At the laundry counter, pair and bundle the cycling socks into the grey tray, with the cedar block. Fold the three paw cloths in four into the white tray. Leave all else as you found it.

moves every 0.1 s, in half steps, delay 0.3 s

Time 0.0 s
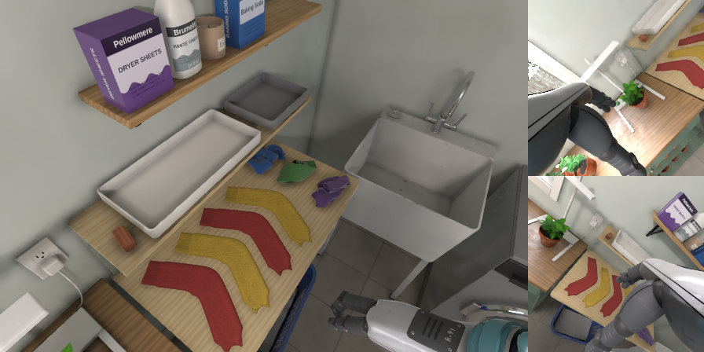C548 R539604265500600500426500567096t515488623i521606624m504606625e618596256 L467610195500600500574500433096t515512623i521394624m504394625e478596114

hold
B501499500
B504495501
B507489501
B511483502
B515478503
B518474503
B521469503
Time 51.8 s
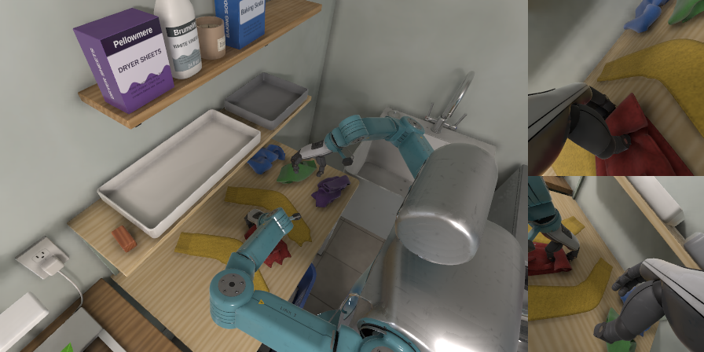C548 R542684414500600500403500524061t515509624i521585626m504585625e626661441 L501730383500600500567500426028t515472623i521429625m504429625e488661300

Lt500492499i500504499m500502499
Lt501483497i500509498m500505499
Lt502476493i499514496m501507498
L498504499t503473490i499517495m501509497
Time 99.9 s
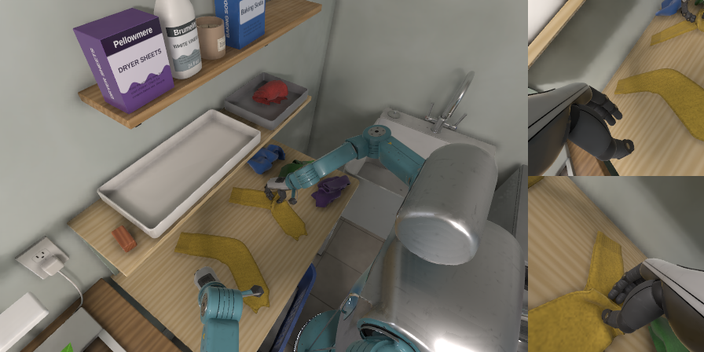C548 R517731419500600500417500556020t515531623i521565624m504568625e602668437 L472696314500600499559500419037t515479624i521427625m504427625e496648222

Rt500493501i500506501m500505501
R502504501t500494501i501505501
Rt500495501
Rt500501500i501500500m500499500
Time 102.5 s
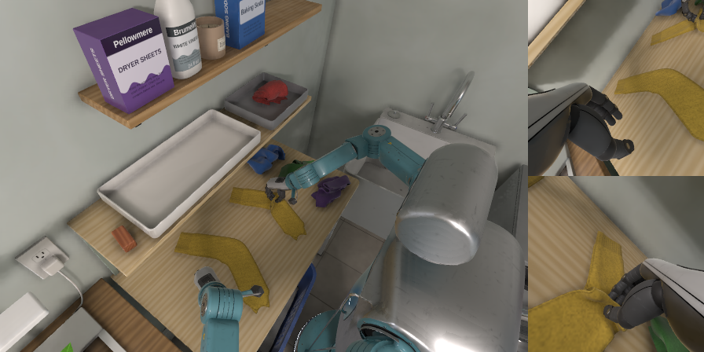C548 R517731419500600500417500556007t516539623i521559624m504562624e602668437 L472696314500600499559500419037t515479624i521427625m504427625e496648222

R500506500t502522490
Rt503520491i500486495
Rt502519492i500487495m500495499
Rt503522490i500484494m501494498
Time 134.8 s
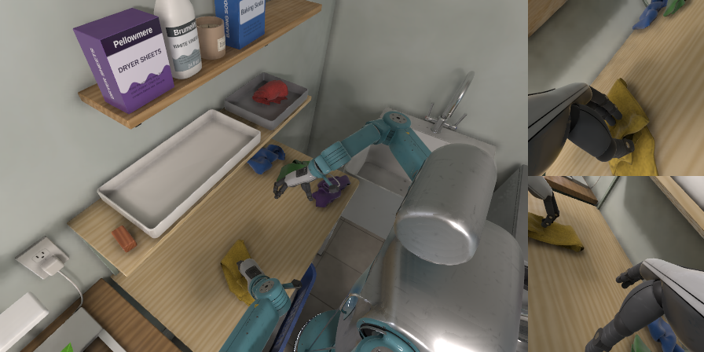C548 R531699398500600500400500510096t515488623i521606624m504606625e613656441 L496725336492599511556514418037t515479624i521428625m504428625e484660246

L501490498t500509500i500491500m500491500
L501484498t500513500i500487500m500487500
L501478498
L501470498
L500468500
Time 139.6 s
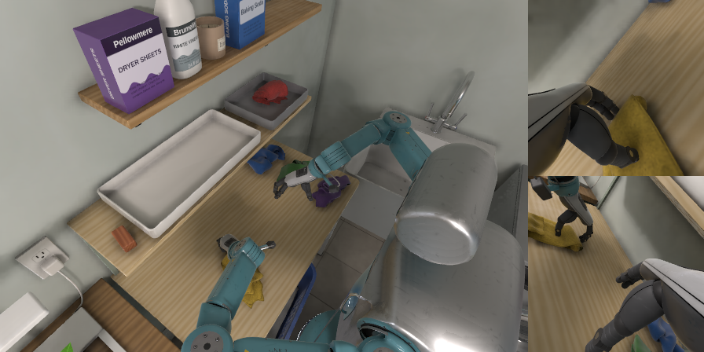C548 R531699398500600500400500510096t515488623i521606624m504606625e613656441 L480729357500600500567500426062t515492624i521414625m504414625e480657270

L500504500
Lt500498500i500502500m500501500
Lt500493500i500505500m500502500
L500504500t500495500i500504500m500504500
Lt501490500i500506500
Lt500498500i500501500
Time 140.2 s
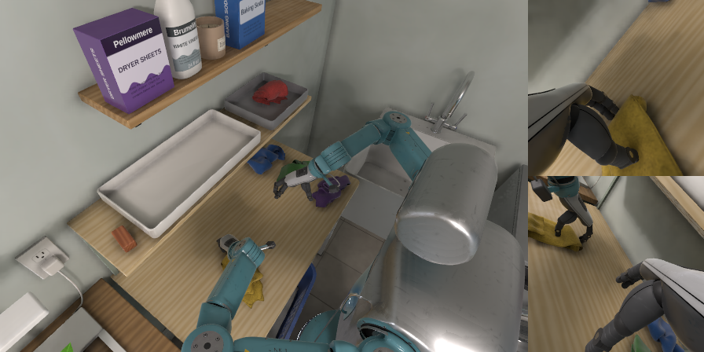C548 R531699398500600500400500510096t515488623i521606624m504606625e613656441 L480729357500600500567500426062t515492624i521415625m504415625e480657271

Lt501493500i500504500m500502500
Lt501487499i500508499m500505499
Lt501480497i500513498m500507498
Lt502474494i499517497m500510498
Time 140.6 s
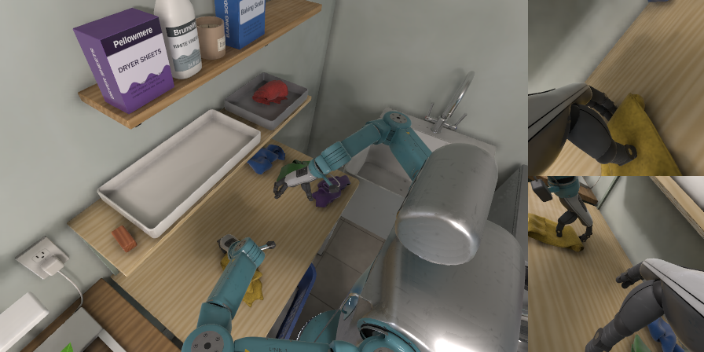C548 R531699398500600500400500510096t515488623i521606624m504606625e613656441 L480730357500600500567500426053t515487624i521421625m504418625e480657271

Lt501482496i500512498m500509499
L500504500t501492499m500507500
Lt500500501i500502500
Lt500503502i500500501m500502501
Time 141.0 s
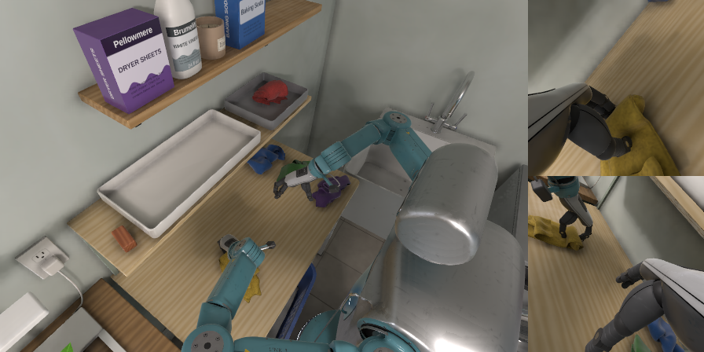C548 R531699398500600500400500510096t515488623i521606624m504606625e613656441 L480730357500600500567500426026t516470622i521433623m504426624e480657271

L498504499t500504502
Lt500504502i500500501
L501506498m500502500
Lt499504501i500500501m500501500
Lt499506501i500497500m500499500
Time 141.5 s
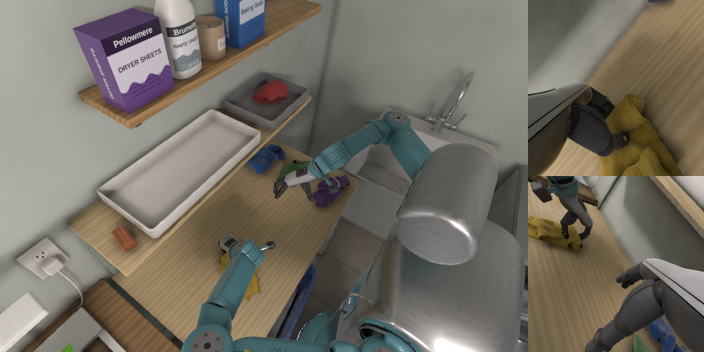C548 R531699398500600500400500510096t515488623i521606624m504606625e613656441 L480730357500600501567501426018t516467623i521436625m504433625e480658271

Lt499509501i500494500m500496500
Lt500510501i500494500
Lt500510501
Lt500509501
Lt500502501
Lt500494500i500504500m500501500
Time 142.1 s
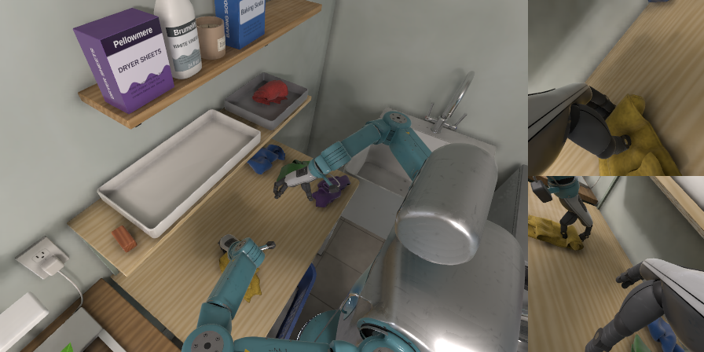C548 R531699398500600500400500510096t515488623i521606624m504606625e613656441 L480730357500600501567501426028t515473623i521430625m504429625e480658271

Lt501487497i500508498m500504499
L500504497t502482495i500511497m500506498
Lt502479493i499513496m500508498
L500504500
L500504500t502481492i499513496m500507498
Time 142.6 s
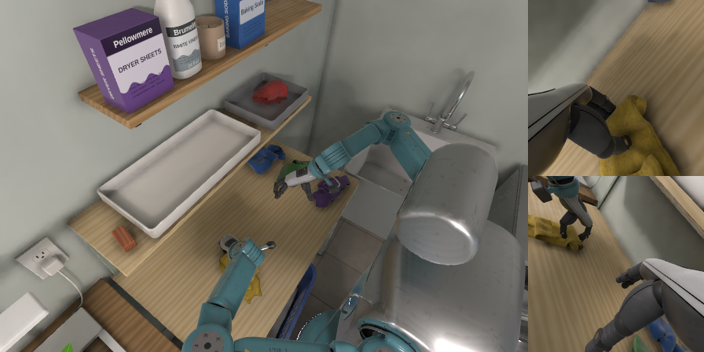C548 R531699398500600500400500510096t515488623i521606624m504606625e613656441 L480730357500600500567500426024t515471623i521433625m504430625e480658271

Lt503481493i500513496
Lt503483494m500506499
Lt502485495i500511497
Lt502483493i499513496m501506499
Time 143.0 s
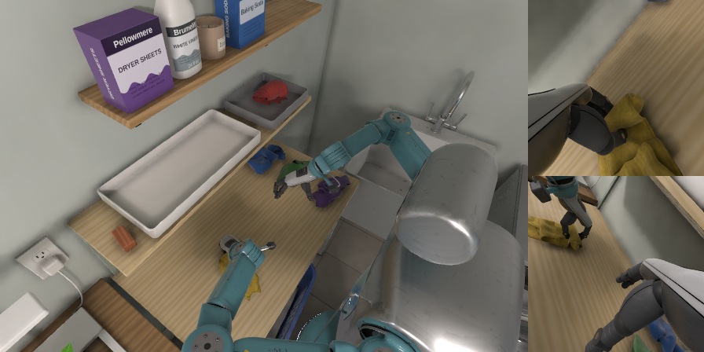C548 R531699398500600500400500510096t515488623i521606624m504606625e613656441 L480730357500600500567501426009t515461621i520438623m504436623e480658271

L500506500t502484493m501506498
Lt503477489i499518494m501509497
L500504500t503476489
Lt504474488i500519493m500510497
Lt504473487i499520492
Lt504472486m500510496
Li499521491m500511496
hold
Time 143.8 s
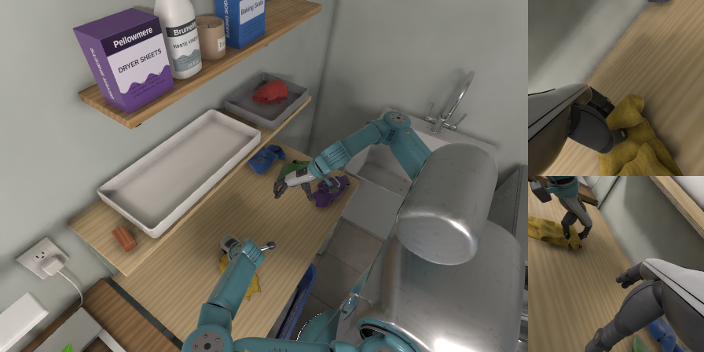C548 R531699398500600500400500510096t515488623i521606624m504606625e613656441 L480730357500600501567501426007t516461622i522440624m504438624e480658271

Lt504471486
hold
hold
Lt503470485m501511495
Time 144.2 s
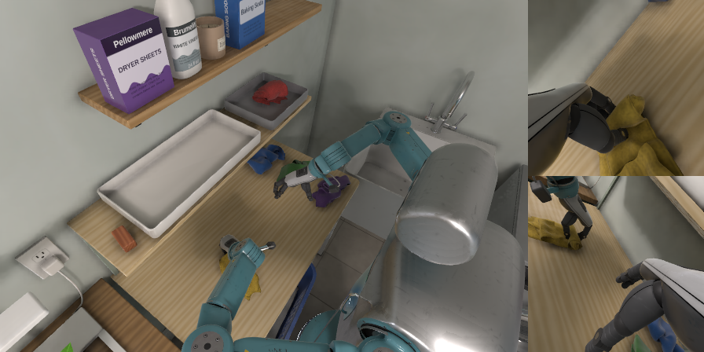C548 R531699398500600500400500510096t515488623i521606624m504606625e613656441 L480730357500600501567501426007t516461622i524441624m504439625e480658271

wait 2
L501498498502500501500
L503494497505502504500
L505486494509504508500
L508478491514506512500
L510470488517506514500
L511468483518508516500
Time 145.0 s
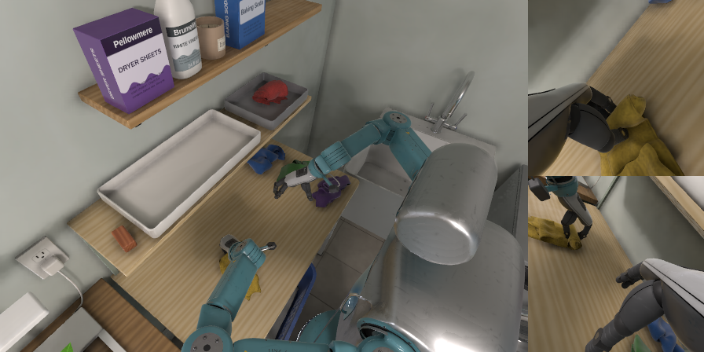C548 R531699398500600500400500510096t515488623i521606624m504606625e613656441 L480729357498600502567503425006t517461623i524441624m504439625e480658270

L514470480515508513500
L518474479512506510500
L522478474510506506500
L525484471507506504500
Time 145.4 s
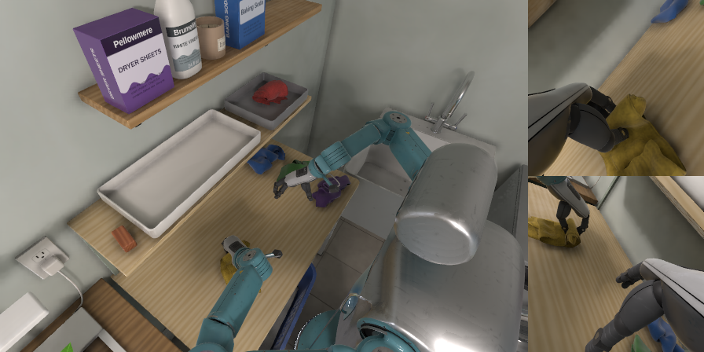C548 R531699398500600500400500510096t515488623i521606624m504606625e613656441 L482723354489598514562518424006t517461623i524441624m504439625e481659262

L523486470503506503500e506492468
L525488471502506501500e506490471
L523494473500506500500e506494471
L522502471496506499500
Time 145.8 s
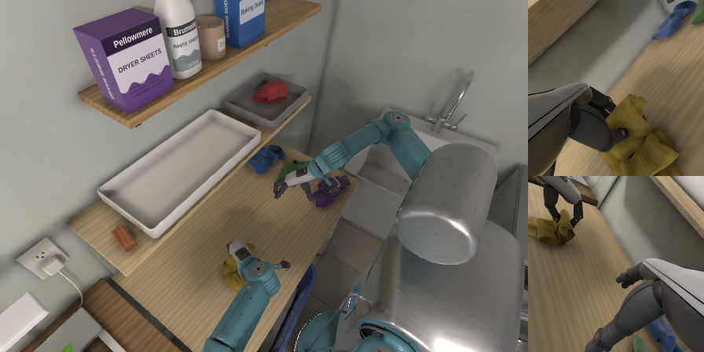C548 R531699398500600500400500510096t515488623i521606624m504606625e613656441 L486718349484596522557527423006t517461623i524441624m504439625e482660253

L520508473493506496500
L522514474488506492500
L522518474487506491500
L520520473487506491500
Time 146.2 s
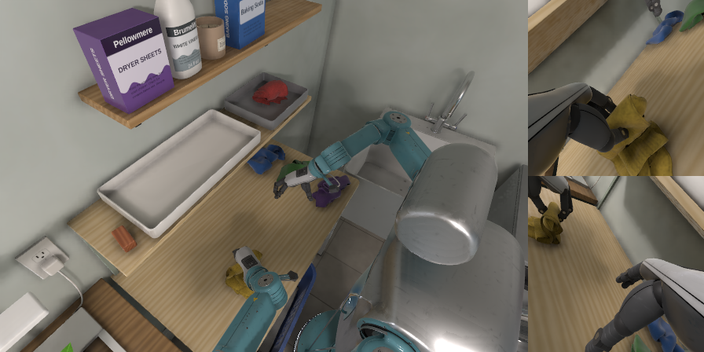C548 R531699398500600500400500510096t515488623i521606624m504606625e613656441 L492717343485596522554527420006t517461623i524441624m504439625e483658247

L518518476488504492500
L516514482490504494500
L512510486491504495500
L508506491495502496500
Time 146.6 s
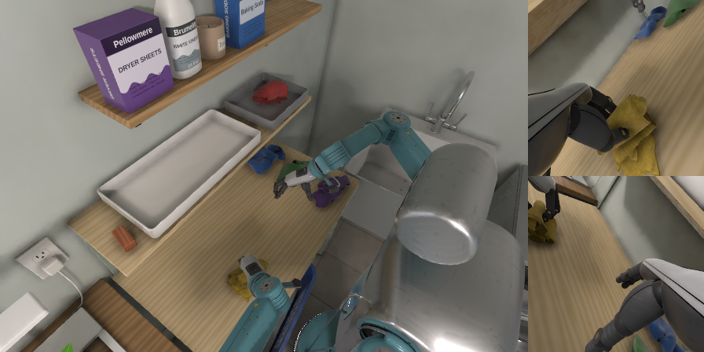C548 R531699398500600500400500510096t515488623i521606624m504606625e613656441 L496721337491599514551517416006t517461623i524441624m504440624e484658244

L504504495m500511496
L501502498i496520492
hold
Lt502468484i496520491
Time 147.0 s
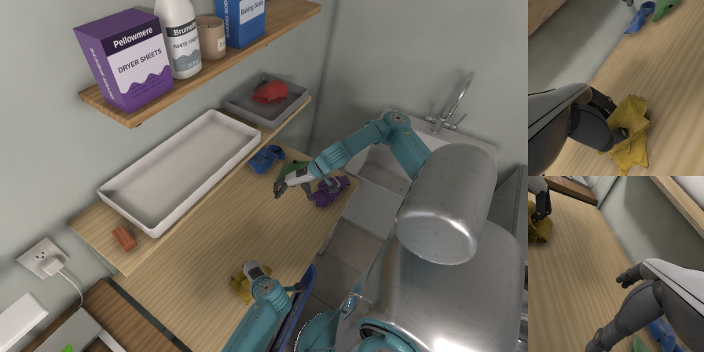C548 R531699398500600500400500510096t515488623i521606624m504606625e613656441 L499723333495599509550510414006t518461623i524441624m504440624e484657243

Li496520491m501511495
hold
Lt500478490i493513494m500505497
Lt498501499i492492501m499491500
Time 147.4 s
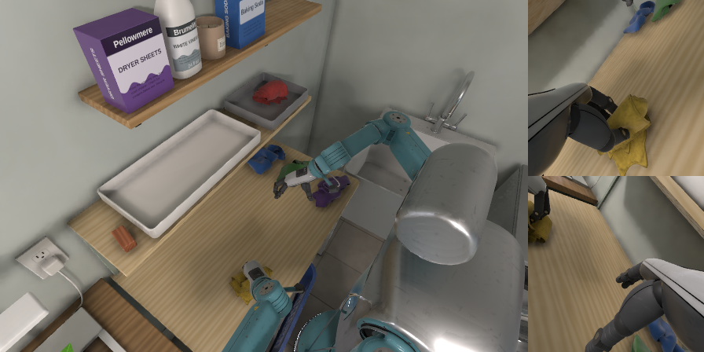C548 R531699398500600500400500510096t515488623i521606624m504606625e613656441 L499723333495599509550510414006t518462623i526443624m504440625e484657243

Lt498521501i494478502m499481501
Lt500526501i498475501m500480501
Lt500525500i497480500m500486500
Lt500510500i498492500m500495500
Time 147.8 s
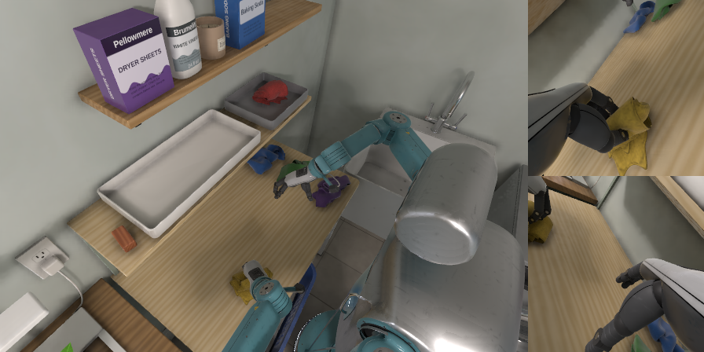C548 R531699398500600500400500510096t515488623i521606624m504606625e613656441 L499723333495599509550510414012t515464623i523440624m504435625e484657243

Lt500502500i499499500m500499500
Lt500498500
hold
Li500501500
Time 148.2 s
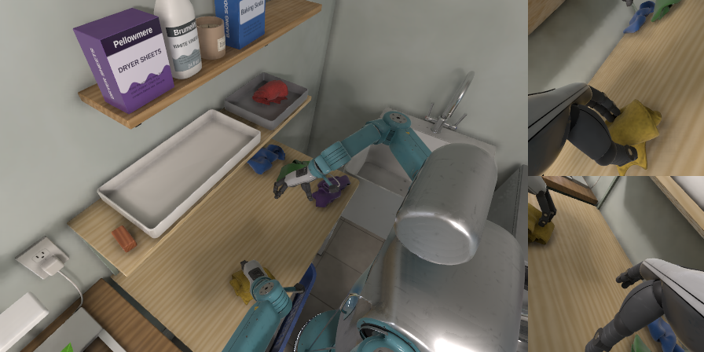C548 R531699398500600500400500510096t515488623i521606624m504606625e613656441 L499723333495599509550510414056t515489624i521418625m504419625e484657243

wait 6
L500496500
L500492500
L500484500498500499500
L500478500
L499472502498500499500e500476503
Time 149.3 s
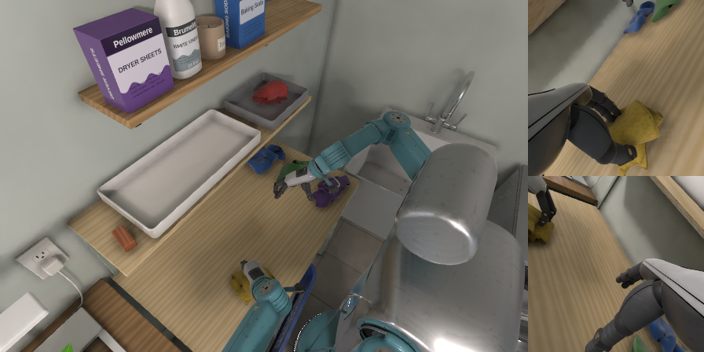C548 R531699398500600500400500510096t515488623i521606624m504606625e613656441 L499722333495599509550510414054t515488624i521419625m504419625e484657243

L497466500497500500500
R498500499 L497460500496500499500
R498500496 L494456498
R496500492500504500500 L488452495498498499500
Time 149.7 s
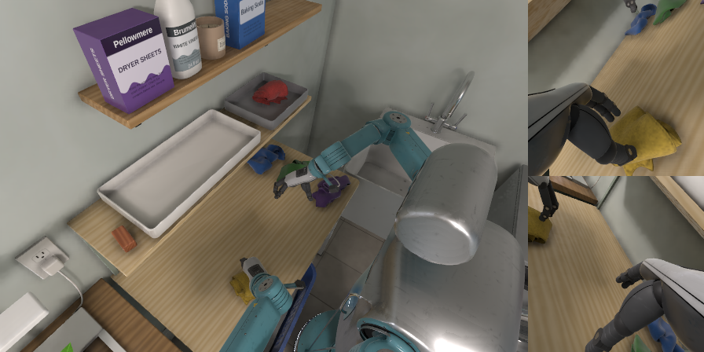C548 R531699398500600500400500510096t515488623i521606624m504606625e613656441 L499717333496600508550509414054t515488624i521419625m504419625e484654243

R493500486 L485452490498496499500t500503500i500497500m500497500
R488500480500506500500 L479450485498496499500t500508500i500491500m500492500
R485500477500508500500 L472450481498496499500t500513500i500486500m500487500
R482500472500510500500 L467448477498494499500t500514500i500486500m500486500
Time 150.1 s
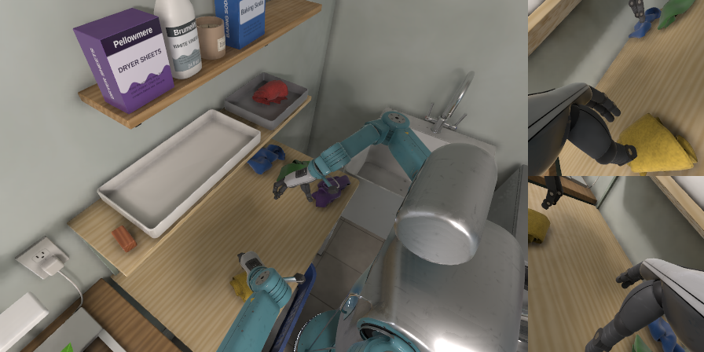C548 R530699397500600500401500512096t515488623i521606624m504606625e612656441 L497708332497600506551507414054t515488624i521419625m504419625e485648241

R480500468500512500500 L462448473498492499500
R479498463500512500500 L461446472500492500500e523484464
R480500462500512500500 L459446471500490500500
R480500462500512500500 L459448471500490500500
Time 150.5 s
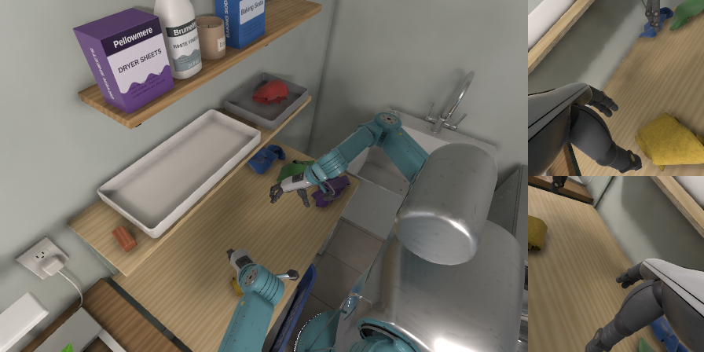C548 R527699392500600500402500518096t515488623i521606624m504606625e605656439 L491696328497600505554505416083t515502624i521403626m504404626e489644235

R479502463500512500500 L458448472500492500500
R477500465502512501500 L458448472499492502500
R477500462502512501500 L461446472499492502500
R477500459500512500500 L462444473502492501500
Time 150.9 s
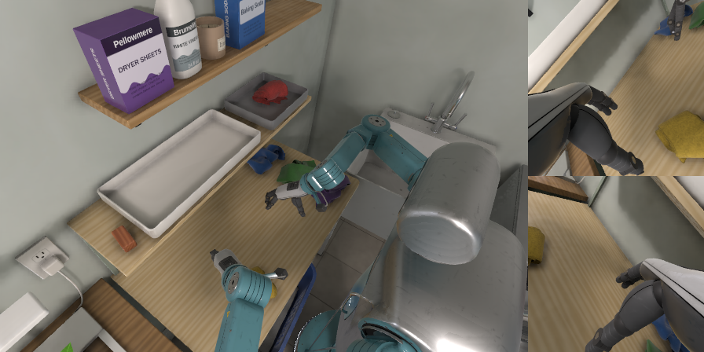C548 R522699383500600500404500527096t515488623i521606624m504606625e594655435 L482685322497600505560505420088t515505624i521401625m504402626e493642227

R477500456500512500500 L463444476503492503500
R475502455500514500500 L464440480503492505500
R475502452500514500500 L466438484503494505500
R473504448500514500500 L469438487506494505500
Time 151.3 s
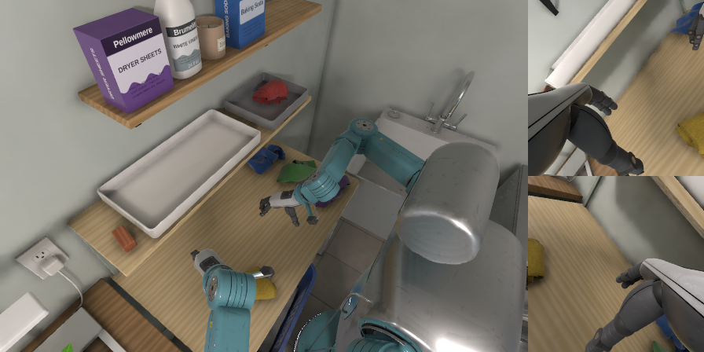C548 R517699375500600500407500536096t515488623i521606624m504606625e583655429 L474673316496600505564506424088t515505624i521401625m504402626e496641223

R472504447500514500500 L469438490506494505500
R470504446499514502500 L471436491506494508500
R470504446499512502500 L472434492506494508500e503478505
R473504445500512500500 L471434491506494508500
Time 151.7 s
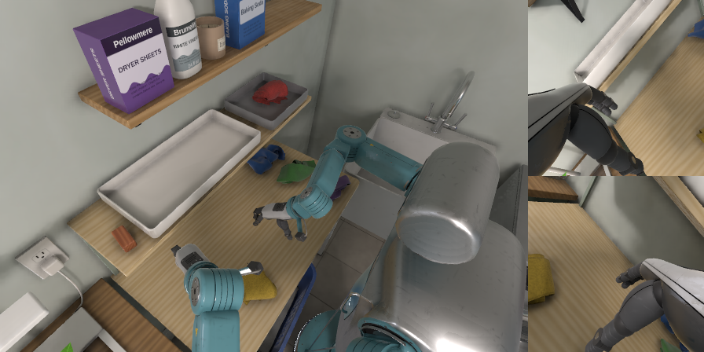C548 R512700364501600500411501545096t515488623i521606624m504606625e571655419 L467660313492599508568512427088t515505624i521401625m504402626e497640223

R473504445502514501500e459486437 L471434491508494506500
R473502448502514501500e468474442 L474440491508494506500
R476502454500512500500e473482443 L477446491505494507500
R481502463500508500500 L481456494505496507500
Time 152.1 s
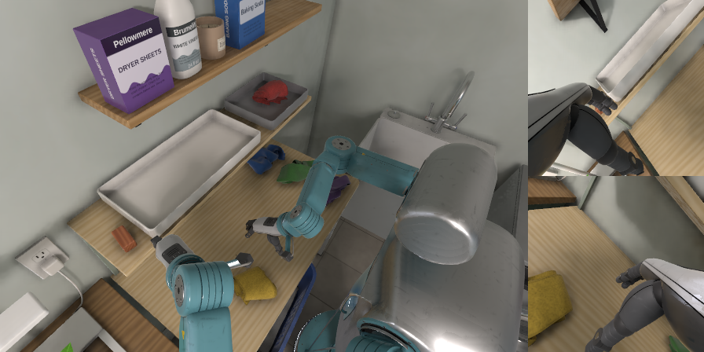C548 R505700353500600500416501554096t515488623i521606624m504606625e561656406 L460645311487598513570519431088t515505624i521401625m504402626e497636224

R485502471499506502500 L484466497
R488502480499506502500 L488476498503498503500
R493502486 L494484498
L497492497502498501500
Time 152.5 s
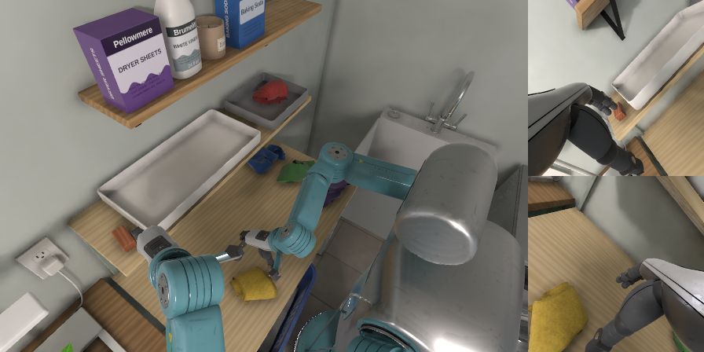C548 R501701343500600500421500561096t515488623i521606624m504606625e555652394 L455635309482597516571524434088t515505624i521401625m504402626e497632225

R498500499
hold
hold
R500504497500502500500
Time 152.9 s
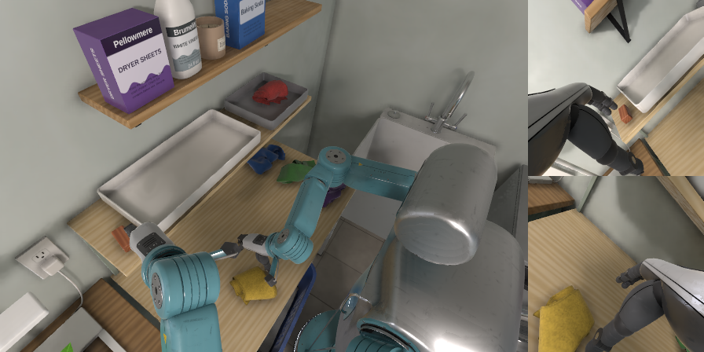C548 R499701341500600500422500563096t515488623i521606624m504606625e553652390 L454631309481597517572526436088t515505624i521401625m504402626e497631226

R501510496500504500500
R499520492500508500500
R498530490500514500500
R499536486500516500500
R499540483500516500500
